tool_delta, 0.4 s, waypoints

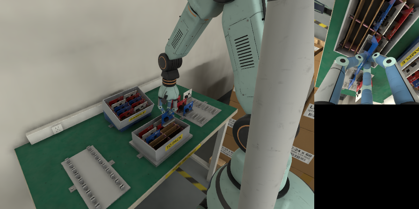R 46 478 670, -1 100 1, -70 -1 72, 0, tips 0 -8 146, 6 4 145, -5 4 146. Base. Camera 627, -1 54 84, 100 1 0

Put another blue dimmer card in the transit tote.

R501501578501500501531t500524483i472483475m529482473 B500500500
